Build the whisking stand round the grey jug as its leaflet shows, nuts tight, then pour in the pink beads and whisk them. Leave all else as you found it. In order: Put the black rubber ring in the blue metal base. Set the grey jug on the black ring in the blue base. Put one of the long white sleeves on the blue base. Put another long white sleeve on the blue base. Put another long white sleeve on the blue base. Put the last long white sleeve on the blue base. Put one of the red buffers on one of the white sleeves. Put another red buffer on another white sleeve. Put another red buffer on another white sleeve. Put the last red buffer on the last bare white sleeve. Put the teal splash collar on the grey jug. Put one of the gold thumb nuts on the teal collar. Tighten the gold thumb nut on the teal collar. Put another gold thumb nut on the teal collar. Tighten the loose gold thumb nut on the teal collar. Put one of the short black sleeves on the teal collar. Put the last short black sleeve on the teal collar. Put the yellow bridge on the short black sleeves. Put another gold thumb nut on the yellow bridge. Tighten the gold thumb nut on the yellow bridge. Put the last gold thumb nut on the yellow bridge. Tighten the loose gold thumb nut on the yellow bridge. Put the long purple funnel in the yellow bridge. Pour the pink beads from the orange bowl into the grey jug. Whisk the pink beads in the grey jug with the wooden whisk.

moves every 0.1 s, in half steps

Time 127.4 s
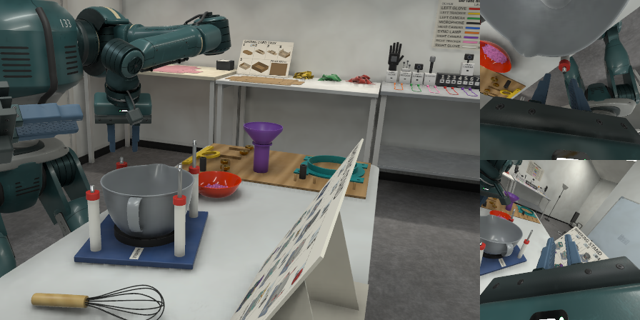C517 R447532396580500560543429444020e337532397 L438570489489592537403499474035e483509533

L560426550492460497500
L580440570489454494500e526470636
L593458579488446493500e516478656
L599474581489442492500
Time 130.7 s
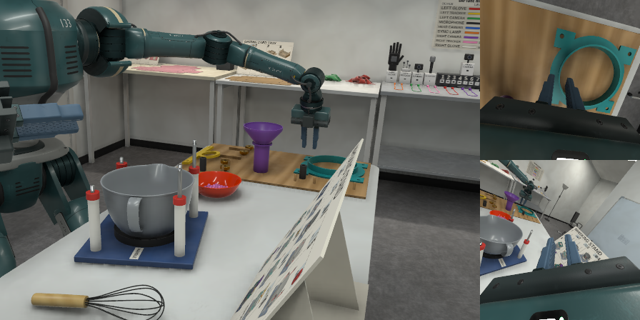C517 R447532396580501560543429444020e337532397 L558593591509597524594500467018e482520596

L504544508
L504548511
L506548512
L504538511
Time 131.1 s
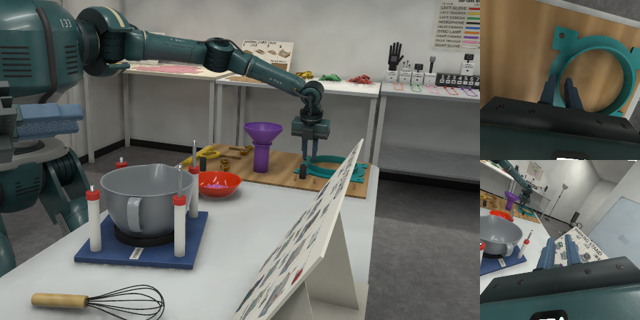C517 R447532396580501560543429444020e337532397 L559603593508597524594500467018e484525593

L502528507
L502514504501498498500
hold
hold
hold
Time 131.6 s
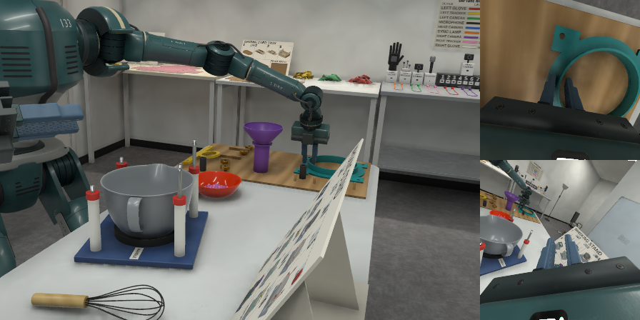C517 R447532396580501560543429444020e337532397 L559606594509597524595500468018e484527591

L500500500500500500482
hold
hold
hold
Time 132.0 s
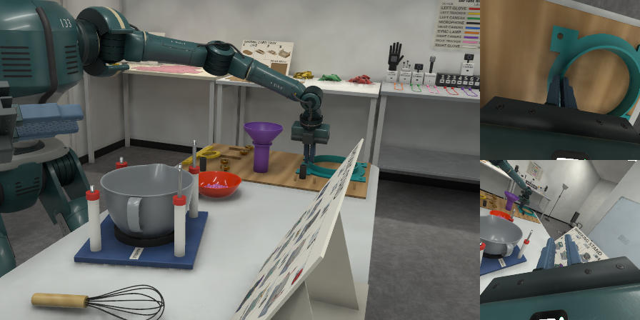C517 R447532396580501560543429444020e337532397 L559606594509597524595500467004e484527591

hold
L500500500
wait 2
L500480500500502500500
L500458497500504500500
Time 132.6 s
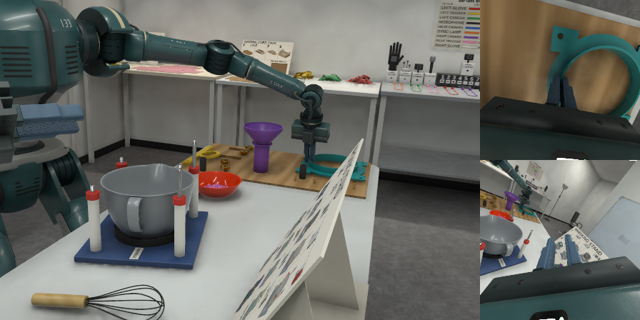C517 R447532396580501560543429444020e337532397 L559603593508597524594500467004e484526591

L496428482500508500500
L489410464500514500500
L478404439500520500500
L466410418500524500500
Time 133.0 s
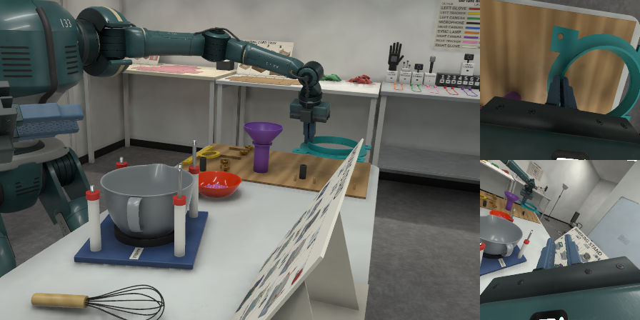C517 R447532396580501560543429444020e337532397 L556585584511597523590500456004e481518599

L456422402500526500500
L448434399500528500500e489472514
L440442393499532502500
L434448394499532502500
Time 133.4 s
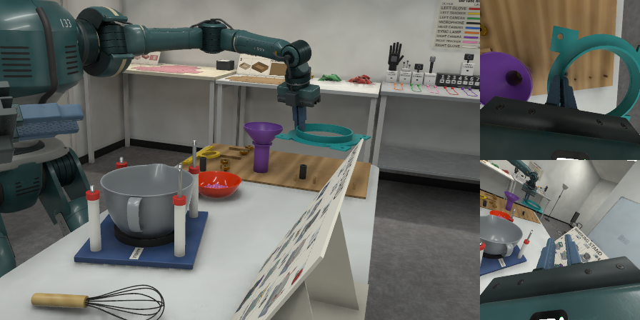C517 R447532396580501560543429444020e337532397 L544571563516596521578500438004e479513602

L432454394499532502500
L428460396500534500500
L422464397500536500500
L419466398499536502500
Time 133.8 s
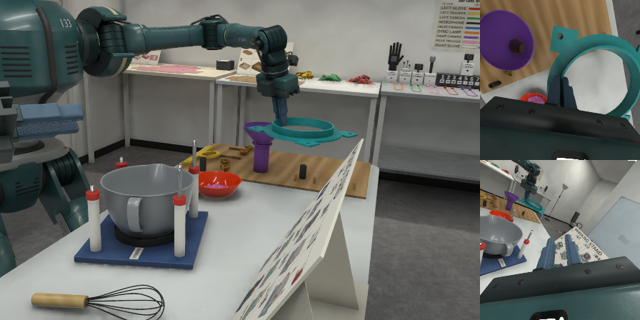C517 R447532396580501560543429444020e337532397 L528562542521596516560500420004e480510600

L414468398499536502500e514478468
L411472402499536502500e515476464
L409474405499534502500e516476455
L406476405499534502500e518476446
